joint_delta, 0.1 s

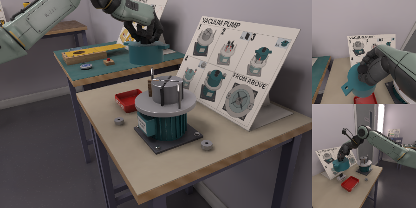R joints -5 18 102 -3 -69 48, 743 88 235, 34 43 -84, 84 -54 6, 29, tips 19 33 148, 31 82 150, 7 79 150, -13 52 67. Torso joints 737. Base. Camera 344 -696 405, 43 79 -44, 86 -50 -6

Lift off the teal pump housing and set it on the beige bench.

R475511440520558486485t506532488i498482495m500485494r500500500 B500500500
